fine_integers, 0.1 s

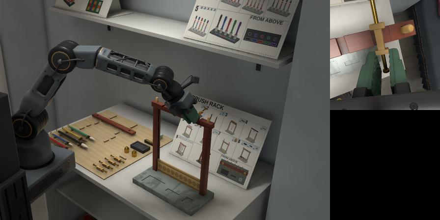R 263 -577 359, 32 -50 -80, -34 -85 40, 15. Base. Camera -915 -1003 986, 82 37 -43, 42 -91 2
26344,-57706,35922,25764,-3507,5530,1491,0,0,0

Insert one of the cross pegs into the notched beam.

26445,-57704,35672,25775,-3463,5531,0,2,-1,1
